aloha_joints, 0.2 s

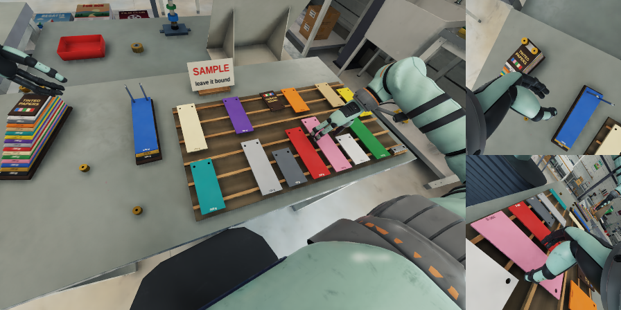R joints -19 75 36 105 153 -111 -43, 314 -463 37, 0 0 -100, 12 99 0, 65, tips 13 1 104, 18 78 105, 3 78 105. L joints 130 51 -127 69 -58 77 -112, 621 159 148, -18 -70 -69, -33 -62 71, 30, tips 13 -18 104, 20 -60 106, 5 -61 105. Torso joints 177. Base. Head -26 49. Camera 169 -35 426, 42 -29 -86, -42 -90 9
[2.263, 0.889, -2.225, 1.198, -1.006, 1.353, -1.952, 0.37, 0.013, -0.018, 0.104, 0.020, -0.060, 0.106, 0.005, -0.061, 0.105, -0.338, 1.307, 0.630, 1.832, 2.679, -1.943, -0.757, 0.81, 0.013, 0.001, 0.104, 0.018, 0.078, 0.105, 0.003, 0.078, 0.105, 0.177, 0.000, 0.000, 0.000, -0.449, 0.852]

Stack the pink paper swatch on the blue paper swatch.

[2.263, 0.889, -2.225, 1.198, -1.006, 1.353, -1.952, 0.37, 0.013, -0.017, 0.105, 0.020, -0.061, 0.106, 0.005, -0.061, 0.105, -0.323, 1.291, 0.601, 1.830, 2.652, -1.932, -0.772, 0.81, 0.013, 0.000, 0.104, 0.018, 0.078, 0.105, 0.003, 0.078, 0.105, 0.177, 0.000, 0.000, 0.000, -0.449, 0.851]
